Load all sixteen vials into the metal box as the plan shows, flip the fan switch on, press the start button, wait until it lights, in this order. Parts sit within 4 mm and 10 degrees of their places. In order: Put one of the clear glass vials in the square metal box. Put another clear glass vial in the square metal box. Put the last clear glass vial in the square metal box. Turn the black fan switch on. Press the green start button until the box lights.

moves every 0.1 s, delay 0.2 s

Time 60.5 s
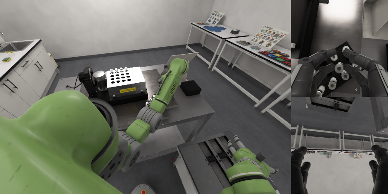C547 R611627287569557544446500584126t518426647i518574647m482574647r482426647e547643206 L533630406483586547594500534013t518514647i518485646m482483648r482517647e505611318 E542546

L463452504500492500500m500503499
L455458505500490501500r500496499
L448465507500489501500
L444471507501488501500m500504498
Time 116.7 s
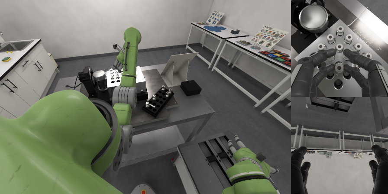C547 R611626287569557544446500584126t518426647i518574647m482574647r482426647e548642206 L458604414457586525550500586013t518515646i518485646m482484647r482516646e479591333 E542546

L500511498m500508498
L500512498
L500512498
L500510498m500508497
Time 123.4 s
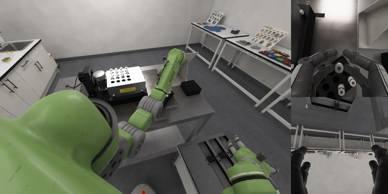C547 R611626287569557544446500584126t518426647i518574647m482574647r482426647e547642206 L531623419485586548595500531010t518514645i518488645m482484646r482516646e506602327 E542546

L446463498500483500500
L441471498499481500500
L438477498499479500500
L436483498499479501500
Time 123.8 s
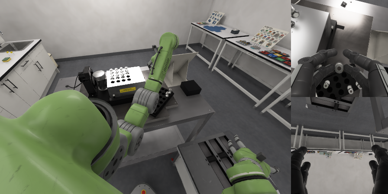C547 R611626287569557544446500584126t518426647i518574647m482574647r482426647e547642206 L512605418475586544586499551010t518514645i518488645m482484646r482516646e501593330 E542546

L435489497499478501500
L439494497500479501500
L446498497500482501500
L456503497500486501500
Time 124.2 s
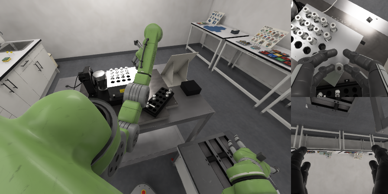C547 R611626287569557544446500584126t518426647i518574647m482574647r482426647e547642206 L485599417464587534567499574010t518514645i518488645m482484646r482516646e492587333 E542546

L468506497500489500500
L479509497500493500500
L489510498500496501500
L496507498
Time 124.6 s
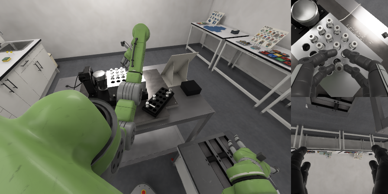C547 R611626287569557544446500584126t518426647i518574647m482574647r482426647e548642206 L469601417458587526552499586010t518514645i518488645m482484646r482516646e485586335 E542546

L500502498
L500499498500500500500
L500499498
hold
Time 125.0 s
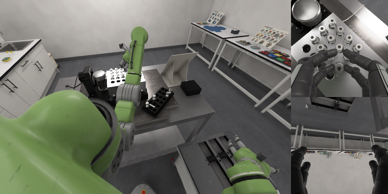C547 R611626287569557544446500584126t518426647i518574647m482574647r482426647e547642206 L466604417457587525550500587010t518514645i518488645m482484646r482516646e483588335 E542546

hold
hold
L501498498
hold
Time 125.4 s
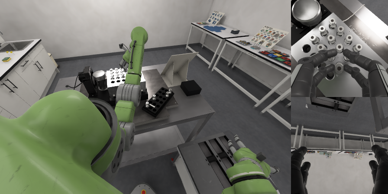C547 R611626287569557544446500584126t518426647i518574647m482574647r482426647e548642206 L466604417457587525550500587010t518514645i518488645m482484646r482516646e483588335 E542546

L501498497
hold
L500499498
hold
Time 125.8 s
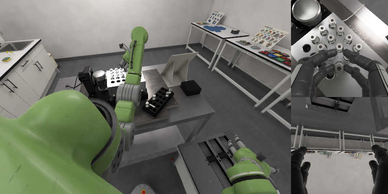C547 R611626287569557544446500584126t518426647i518574647m482574647r482426647e547642206 L467604416457587525550500587010t518514645i518488645m482484646r482516646e483588335 E542546

hold
L500503498
L500507499
L500511499
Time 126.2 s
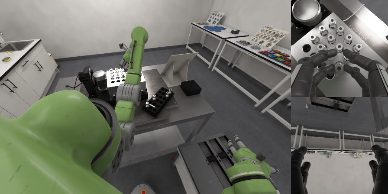C547 R611626287569557544446500584126t518426647i518574647m482574647r482426647e547642206 L467604417457587525550500587010t518514645i518488645m482484646r482516646e483588335 E542546

L500513498
L500512498
L500509498
L500505498
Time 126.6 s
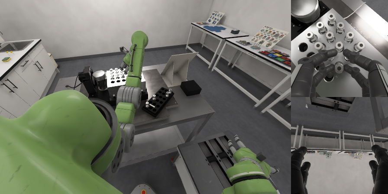C547 R611626287569557544446500584126t518426647i518574647m482574647r482426647e547642206 L467609417457587525550500587010t518514645i518488645m482484646r482516646e483592334 E542546

hold
hold
L500498498
Lt500502501i500498501m500502500r500499500
L500497498t500505501i500493501m500498500r500503500
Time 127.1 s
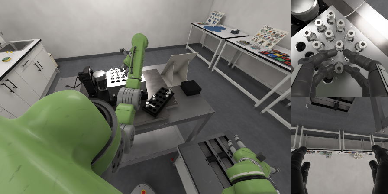C547 R611626287569557544446500584126t518426647i518574647m482574647r482426647e547642206 L467611417457587525550500587010t518514645i518488645m482484646r482516646e483594334 E542546

L500496498t500508501i500491502m500495501r500506501
L500492498i500492501m500494500
L501486498m500496500r500504500
L508477497500502500500m500498500
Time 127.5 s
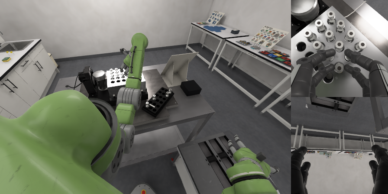C547 R611626287569557544446500584126t518426647i518574647m482574647r482426647e547642206 L467611417457587525550500587019t518518646i518483646m482482646r482518646e483593334 E542546

L518471496500505500500
Re500499501 L534474495500510500500e515487499
L549481493500514500500
L559492492500517500500
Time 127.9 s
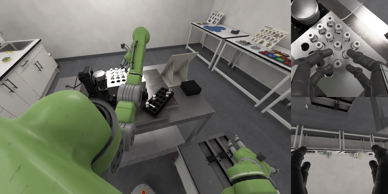C547 R611626287569557544446500584126t518426647i518574647m482574647r482426647e548642206 L470602416458587526553500585027t518522647i518478646m482478646r482522646e485587334 E542546

L562500492500518500500
L562508492500519500500
L561512492500519499500
L560518492500518499500
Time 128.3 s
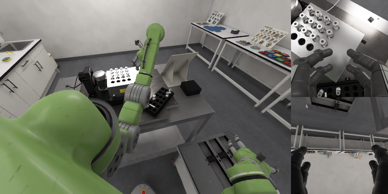C547 R611626287569557544447500584126t518426647i518574647m482574647r482426647e547642206 L493599415464586535571500571028t518522647i518478646m482478647r482522646e494587332 E542546

L559522492500517499500
L557527492500517500500
L554531492501516500500
L550538493501515499500
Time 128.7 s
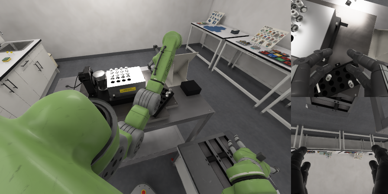C547 R611626287569557544446500584126t518426647i518574647m482574647r482426647e547642206 L519606412475587543587500550028t518522647i518478646m482478647r482522646e504593328 E542546

L544543494500513499500
L532546495500510499500
L521545496501507499500
L510538498501504499500
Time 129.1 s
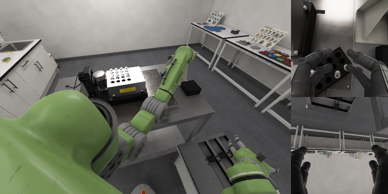C547 R611626287569557544446500584126t518426647i518574647m482574647r482426647e547642206 L541621410484587547595501530028t518522647i518478646m482478647r482522646e511601324 E542546

L503529499
L499521499
L498514499
L499506499
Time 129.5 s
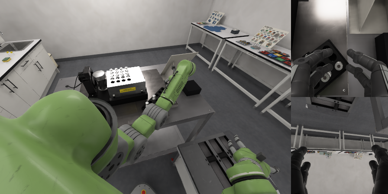C547 R611626287569557544446500584126t518426647i518574647m482574647r482426647e547642206 L547638409488587549597500524028t518522647i518478646m482478647r482522646e511610321 E542546

L499501499
hold
hold
hold
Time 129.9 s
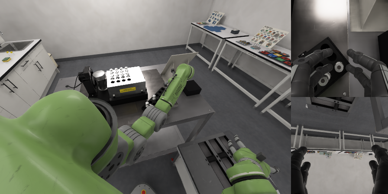C547 R611626287569557544446500584126t518426647i518574647m482574647r482426647e547642206 L547642410488587549597500524028t518522647i518478646m482478647r482522646e511612320 E542546

L499499499
L498499499
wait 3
Lt500495500i500505500m500505500r500495500
hold
L500499500t500495500m500505500
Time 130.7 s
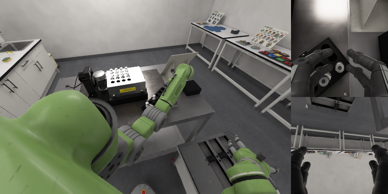C547 R611626287569557544446500584126t518426647i518574647m482574647r482426647e547642206 L547642410488587549597500524028t518522647i518478646m482478647r482522646e510612320 E542546

Lt500497500i500504500m500504500r500496500
L499499499t500497499i500505499m500505499r500495499
Lt500497499m500505498
L499496499t500497499i500504498m500505498r500495498
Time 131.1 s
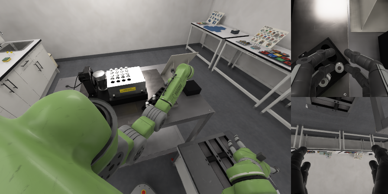C547 R611626287569557544446500584126t518426647i518574647m482574647r482426647e547642206 L547642410488587549597500524016t518516647i518484646m482483647r482517647e510612320 E542546

L500490499i500503499
L500482499
L499475498t500499500
L496466498
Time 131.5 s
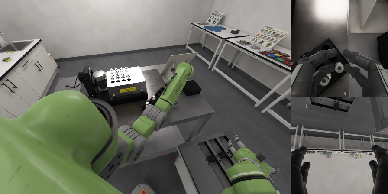C547 R611626287569557544446500584126t518426647i518574647m482574647r482426647e547642206 L547639410488587549597500524009t518513645i518488645m482484646r482517646e511611320 E542546

L490457498500498500500
L478452497500495500500t500503501i500496502m500501501r500498501
L464453496500492500500
L453460495499489500500
